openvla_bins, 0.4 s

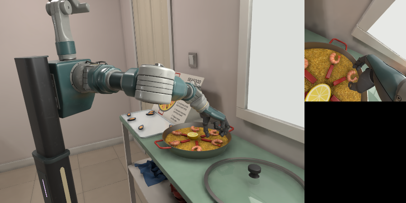R 267 138 929, 7 96 27, 99 -9 6, 45, tips 14 17 125, 23 76 126, 6 76 125, -10 41 61, -22 40 55. Base. Camera 475, -7 -96 -27

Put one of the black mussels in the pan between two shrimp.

89 110 175 127 122 127 115 129 129 127 128 128 128 128 127 128 128 128 130 128 127 130 128 128 128
